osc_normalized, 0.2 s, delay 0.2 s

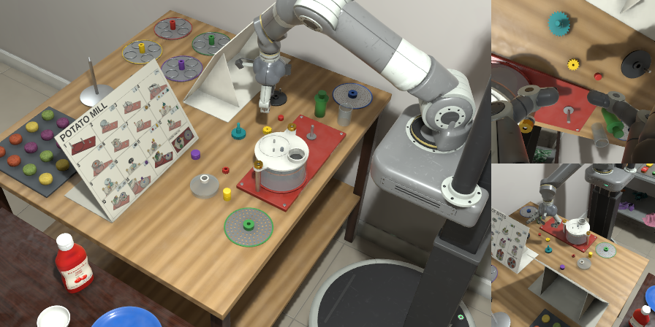R 592 -74 142, 2 -5 -100, 36 -93 5, 38, tips 0 -32 158, 30 125 157, 0 30 160, -30 124 157. Camera -149 1188 1373, 38 -58 -72, -84 -55 0

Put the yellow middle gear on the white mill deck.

[0.005, -0.017, -0.097, 0.000, 0.000, 0.000, 0.50, 0.000, 0.000, 0.000, 0.000, 0.000, 0.000, 0.000, 0.000, 0.000, 0.000, 0.000, 0.000]
